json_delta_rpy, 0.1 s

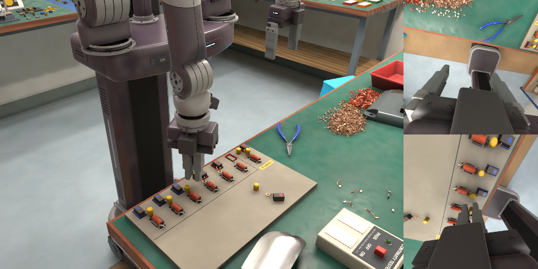R 379 -203 49, 1 0 -100, -87 -50 0, 11. L 289 215 202, -1 0 -100, 0 -100 0, 94. Base. Camera 819 -596 526, -61 58 -54, 69 72 -1

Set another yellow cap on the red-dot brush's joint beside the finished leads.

{"right": {"position": {"x": 3.1, "y": 6.1, "z": 0.4}, "grip": 0.07}}
